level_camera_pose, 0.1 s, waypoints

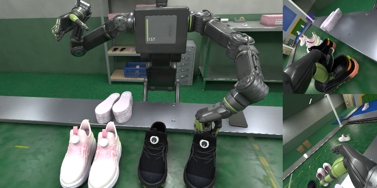R -284 118 796, 46 41 -79, -87 5 -49, 96, tips 15 -12 123, 21 106 124, 4 106 125, -13 107 122, -28 104 102. L 209 443 520, -5 99 -11, 94 1 -34, 15, tips 16 -26 124, 16 -66 126, 7 -45 62, -10 -43 56, -22 -42 51. Camera 513, -1 46 89, 100 3 0
R429530449546541421413505451096t500500500i500500500m500500500r500500500l500500500 L552611380495599489594501466015t500500500i500500500m500500500r500500500l500500500

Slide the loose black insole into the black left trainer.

L552609380496600493594501466002t500495499i501507498
